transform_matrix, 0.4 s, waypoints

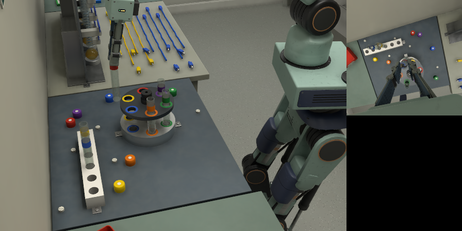R 602 67 284, 18 4 -98, 22 -98 0, 23. Camera 462 1125 853, -2 -80 -59, -100 3 -1
matrix: 0.959 0.220 0.178 0.602 0.215 -0.975 0.045 0.067 0.184 -0.005 -0.983 0.284; gripper: 0.023

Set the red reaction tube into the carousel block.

matrix: 0.961 0.220 0.171 0.529 0.216 -0.976 0.042 -0.010 0.176 -0.003 -0.984 0.280; gripper: 0.000
